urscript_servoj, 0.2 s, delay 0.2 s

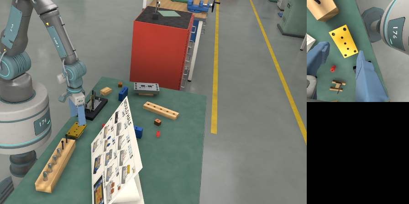R joints 9 15 138 6 32 -66, 357 -38 87, -8 7 -99, -78 62 11, 71. Torso joints 195. Base. Camera 906 -1093 924, -14 83 -53, 97 23 11
servoj([0.1623, 0.2698, 2.4053, 0.1134, 0.5606, -1.1558])
rq_move(53)
set_torso([0.195])
set_base([0.000, 0.000, 0.0000])

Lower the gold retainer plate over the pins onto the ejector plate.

servoj([0.1968, 0.3083, 2.3789, -0.0277, 0.5752, -1.6574])
set_base([0.000, 0.000, 0.0001])
